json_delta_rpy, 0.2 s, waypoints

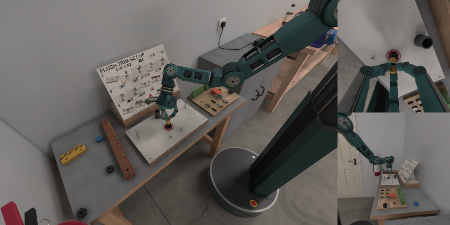R 565 158 98, -1 0 -100, -6 -100 0, 12, tips 0 -14 153, 11 7 152, -13 8 152. Base. Camera 340 663 709, 27 -63 -72, -94 -35 -5

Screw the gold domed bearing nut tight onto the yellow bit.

{"arm": {"position": {"x": -0.6, "y": 0.6, "z": -1.1}, "rotation": {"roll": -0.1, "pitch": -0.2, "yaw": -28.5}, "grip": 0.00, "thumb": {"thumb_x": 0.0, "thumb_y": 14.0, "thumb_z": -7.8}, "index": {"index_x": -17.2, "index_y": -9.8, "index_z": -11.2}, "middle": {"middle_x": 18.0, "middle_y": -10.7, "middle_z": -11.3}}, "base": {"forward": -0.2, "left": 0.0, "turn_left": 0.0}}
